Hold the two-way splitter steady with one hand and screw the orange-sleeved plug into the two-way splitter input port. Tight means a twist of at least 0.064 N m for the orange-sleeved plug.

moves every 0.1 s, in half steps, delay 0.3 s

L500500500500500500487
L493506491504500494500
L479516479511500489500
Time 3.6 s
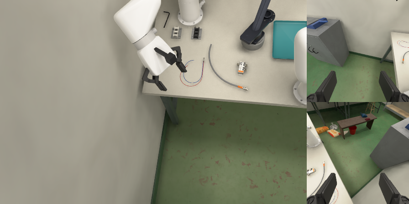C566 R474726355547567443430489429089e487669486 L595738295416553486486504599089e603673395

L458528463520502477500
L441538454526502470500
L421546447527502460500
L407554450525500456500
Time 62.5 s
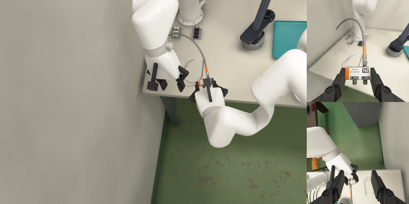C566 R473726351513592462405523523059e489669478 L501769372486542590599500516054e581676350

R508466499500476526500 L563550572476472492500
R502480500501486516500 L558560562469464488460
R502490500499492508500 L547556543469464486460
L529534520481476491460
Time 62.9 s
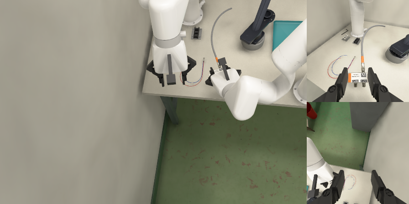C566 R474714350495593464401492493059e490669477 L515775389476552582596500529044e598669368

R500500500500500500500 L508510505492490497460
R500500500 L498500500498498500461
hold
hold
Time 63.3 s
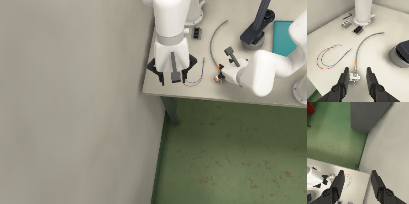C566 R475712350492593463402487488059e490669478 L523784396465566566588499547035e614670382

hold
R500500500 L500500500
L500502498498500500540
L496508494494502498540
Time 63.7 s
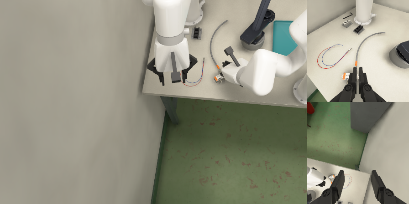C566 R475712350492593464402487488059e490669478 L523784396465567566588499547000e615670382

L495514490488504493540
L489520485483506491540
L489526481477506488540
L487528479475506488540
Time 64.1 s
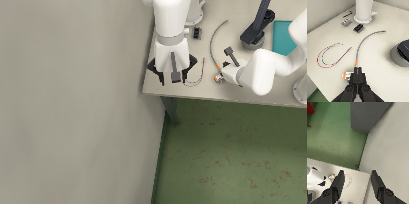C566 R475712350492593464402487489059e490669478 L522785395467569564589500546004e614670382

L487528479475506488540
L489522481479506491540
L491516485482504493533
L495510492488502495500
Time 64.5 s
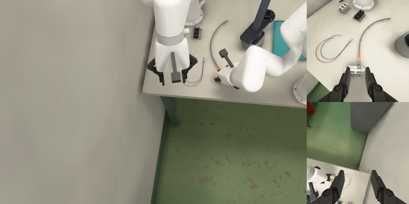C566 R475712350492593464402487489059e490669478 L520790391475580555590499543039e609670379

L496506496
L498504498496500500500
L500502500498500500500
hold
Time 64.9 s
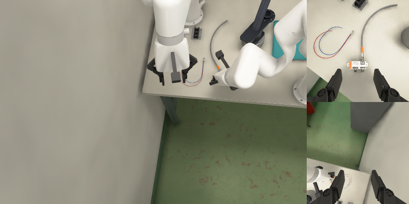C566 R475712350492593464402487489059e490669478 L519793389480586547592500540074e604669377

hold
L500502500500500500494
L500514502
L500528506500498500500
L497542512
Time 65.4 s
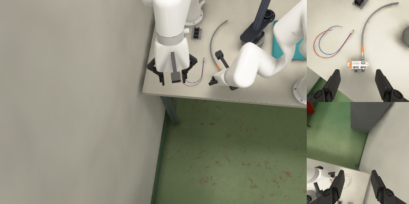C566 R475712350492593464402487489059e490669478 L518793389480587546592500540076e604669377

L495548514
L495544512500498500500
L495534510
L498520506
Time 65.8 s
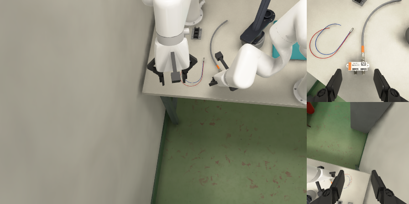C566 R475712350492593464402487489059e490669478 L518798390480587546591500541070e598669374

L500512504
hold
L500502502
hold
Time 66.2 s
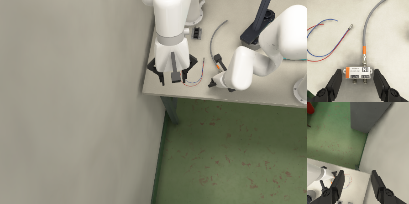C566 R475712350492593464402487489059e490669478 L518805392480587546591499541070e588671368

L500500500500500500460
L500500500500500500460
L500500500500500500460
L500500500500500500460
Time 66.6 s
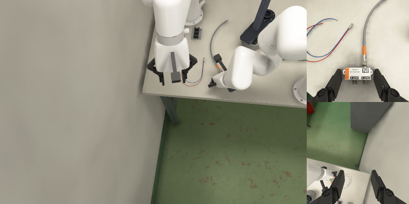C566 R475712350492593464402487489059e490669478 L517806392480587546591500541070e588671368

L500500500500500500460
L500500500500500500460
L500500500500500500490
L500500500500500500490
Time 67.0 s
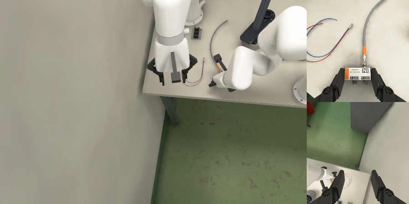C566 R475712350492593464402487489059e490669478 L517806392480587546591500541055e588671368

L500500500500500500490
hold
hold
hold
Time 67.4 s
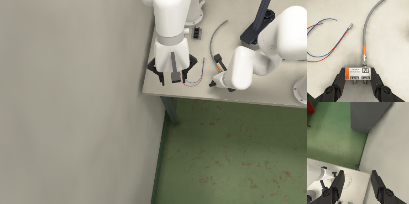C566 R475712350492593464402487489059e490669478 L517806392480587546591500541054e588671368

hold
L500486500500496500500
L504472500500492500500
L510458507500486500500
L523458512500478500500
L537462520500472500500
L551478523500470500500
L554502526500470500500
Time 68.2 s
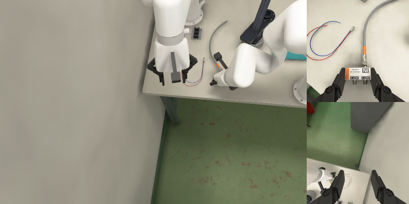C566 R475712350492593464402487489059e490669478 L518801392477587544589500546054e595670372

L553522524500470500500
L541534517500474500500
L527536512500480500500
L514530507500488500500
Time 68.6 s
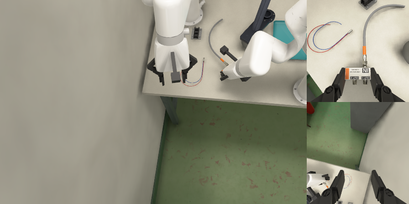C566 R475712350492593464402487489059e490669478 L527797397468587539578500563054e613670382

L506524504500494498500
L504518502
L500510502
hold
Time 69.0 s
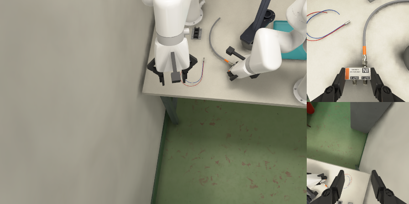C566 R475712350492593464402487488059e490669478 L533803399463586534568500574054e609670382

hold
hold
L500500498500500500516
hold
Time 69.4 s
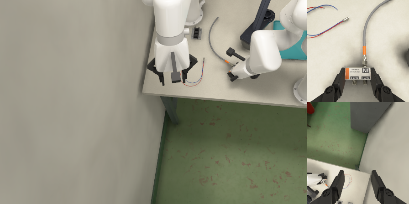C566 R475712350492593464402487489059e490669478 L533806400463587534567500574054e603670380

hold
L500500500
hold
hold
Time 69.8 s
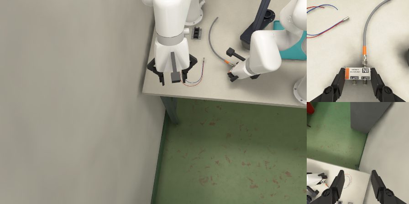C566 R475712350492593464402487489059e490669478 L533806399463587534567500574060e603670380

L500492500500500500508
L500478498
L496458494e587506512
L491438487e618516506
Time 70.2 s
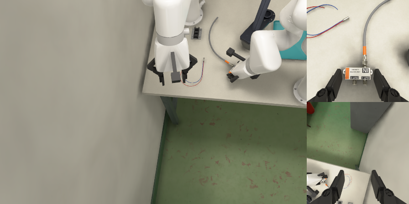C566 R475712350492593464402487489059e490669478 L533806400463587534567500574071e603670380

L481422479e626526500
L472418470e614532508
L464424462
L461434457
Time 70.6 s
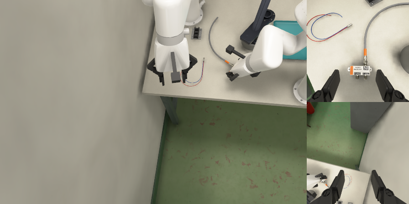C566 R475712350492593464402487489059e490669478 L532796398463587533567500574078e618671382

L461448459
L466464468
L477480478
hold
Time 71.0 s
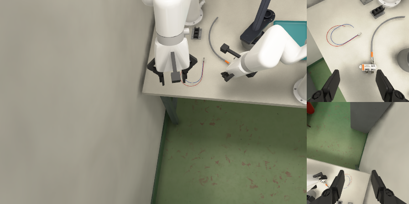C566 R475712350492593464402487489059e490669478 L525782391463587533567500574078e634676385

hold
L500502500
hold
hold
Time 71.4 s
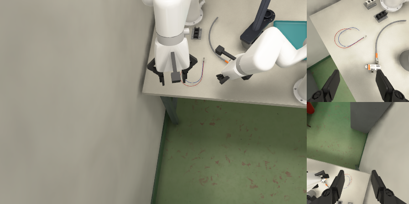C566 R475712350492593464402487489059e490669478 L521778387463587534567500574078e632676386

hold
hold
hold
hold
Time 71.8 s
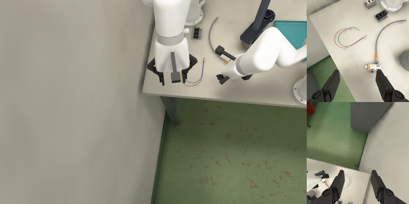C566 R475712350492593464402487489059e490669478 L521778387463587534567500574078e632676386

hold
hold
hold
hold
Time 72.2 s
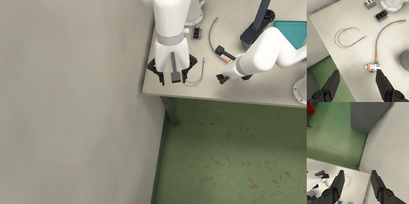C566 R475712350492593464402487489059e490669478 L521778387463587534567500574078e632676386

hold
hold
hold
hold
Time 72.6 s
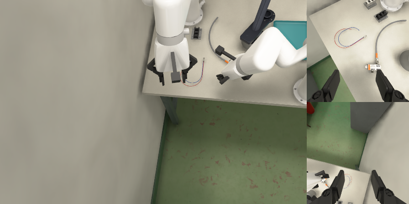C566 R475712350492593464402487489059e490669478 L521778387463587534567500574078e632676386

done
